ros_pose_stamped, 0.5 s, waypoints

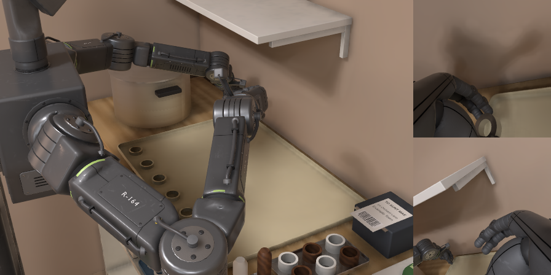R 447 -77 341, -8 94 -34, 100 9 -1, 35, tips 13 15 104, 20 63 105, 6 63 105, -8 34 55, -18 33 50. L 653 412 56, 0 1 -100, -72 -69 -1, 25, tips 13 -18 104, 20 -54 105, 5 -57 105, -8 -34 51, -18 -33 46. Base. Camera 21 -1050 832, 30 82 -49, 93 -36 -3
right_pose: {position: {x: 0.4467, y: -0.0775, z: 0.3415}, orientation: {x: -0.555, y: -0.602, z: -0.385, w: 0.425}}
right_gripper: {position: 0.0354}
right_thumb: {thumb_x: 0.0128, thumb_y: 0.0154, thumb_z: 0.1042}
right_index: {index_x: 0.0198, index_y: 0.0635, index_z: 0.1054}
right_middle: {middle_x: 0.0056, middle_y: 0.0632, middle_z: 0.1051}
right_ring: {ring_x: -0.0079, ring_y: 0.0339, ring_z: 0.0554}
right_little: {little_x: -0.0176, little_y: 0.0326, little_z: 0.0501}
left_pose: {position: {x: 0.6532, y: 0.4124, z: 0.0558}, orientation: {x: -0.920, y: 0.391, z: 0.000, w: 0.004}}
left_gripper: {position: 0.0252}
left_thumb: {thumb_x: 0.0127, thumb_y: -0.0179, thumb_z: 0.1045}
left_index: {index_x: 0.0204, index_y: -0.0540, index_z: 0.1054}
left_middle: {middle_x: 0.0054, middle_y: -0.0574, middle_z: 0.1054}
left_ring: {ring_x: -0.0079, ring_y: -0.0341, ring_z: 0.0509}
left_little: {little_x: -0.0175, little_y: -0.0335, little_z: 0.0456}
base: {forward: 0.0000, left: 0.0000, turn_left: 0.000}

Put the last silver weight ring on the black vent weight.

right_pose: {position: {x: 0.4462, y: -0.0772, z: 0.3416}, orientation: {x: -0.555, y: -0.605, z: -0.385, w: 0.421}}
right_gripper: {position: 0.0360}
right_thumb: {thumb_x: 0.0129, thumb_y: 0.0155, thumb_z: 0.1044}
right_index: {index_x: 0.0198, index_y: 0.0642, index_z: 0.1050}
right_middle: {middle_x: 0.0057, middle_y: 0.0637, middle_z: 0.1058}
right_ring: {ring_x: -0.0080, ring_y: 0.0340, ring_z: 0.0551}
right_little: {little_x: -0.0179, little_y: 0.0331, little_z: 0.0495}
left_pose: {position: {x: 0.5387, y: 0.4355, z: 0.1627}, orientation: {x: -0.884, y: 0.467, z: 0.001, w: 0.002}}
left_gripper: {position: 0.0103}
left_thumb: {thumb_x: 0.0136, thumb_y: -0.0310, thumb_z: 0.1014}
left_index: {index_x: 0.0194, index_y: -0.0490, index_z: 0.1044}
left_middle: {middle_x: 0.0051, middle_y: -0.0507, middle_z: 0.1034}
left_ring: {ring_x: -0.0080, ring_y: -0.0350, ring_z: 0.0471}
left_little: {little_x: -0.0176, little_y: -0.0347, little_z: 0.0437}
base: {forward: 0.0000, left: 0.0004, turn_left: 0.000}
